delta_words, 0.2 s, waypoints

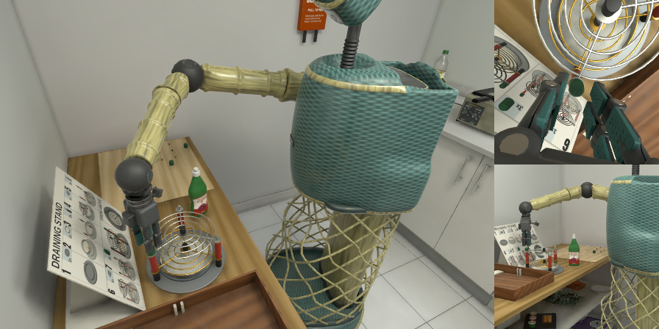R -270 658 598, 0 100 0, 78 0 -62, 32. Base. Camera 845, 1 55 84, 100 -2 0

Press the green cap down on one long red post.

R up 1 tipaway 0 close 32 B500500500
